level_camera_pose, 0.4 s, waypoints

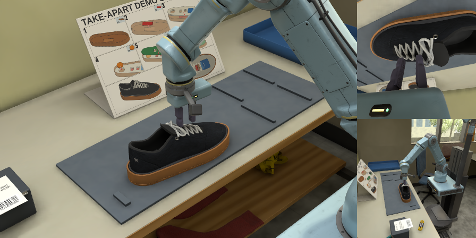R -31 694 1030, -1 100 0, -83 -1 -56, 25. Base. Camera 812, -3 56 83, 100 6 0
R492674508499600500417499444025 B500500500

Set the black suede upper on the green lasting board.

R492670508500600500417500444065
